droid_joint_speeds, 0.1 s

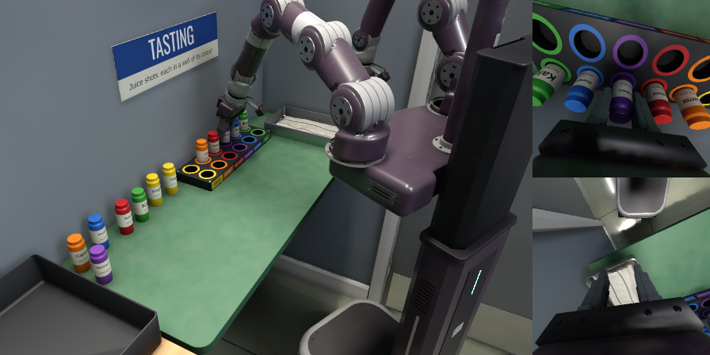R joints -5 34 -12 139 0 18 -5, 361 -163 149, 0 0 -100, -17 98 0, 44. L joints -4 55 9 81 -29 20 55, 604 183 73, 32 14 -94, -42 91 -1, 37. Torso joints 751. Base. Camera -466 854 706, 66 -52 -54, -61 -79 2

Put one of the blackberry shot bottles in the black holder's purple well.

[0.00, 0.00, 0.00, 0.00, 0.00, 0.00, 0.00, 0.53, 0.00, 0.04, 0.02, -0.03, -0.05, -0.03, 0.05, 0.64, 0.000, 0.000, 0.000, 0.00]
